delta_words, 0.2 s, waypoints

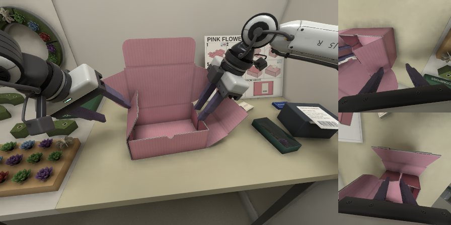R 104 282 379, -33 93 15, 14 20 -97, 36. L -165 251 340, 27 77 58, -88 44 -18, 80. Base. Head -10 37. Camera 362, 0 60 80, 100 0 0

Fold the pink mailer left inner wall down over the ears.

R right 1 down 14 tipnear 1 tipright 1 open 2 L right 14 down 15 away 10 tipaway 4 ccw 2 tipright 2 close 18 B500500500 E501500
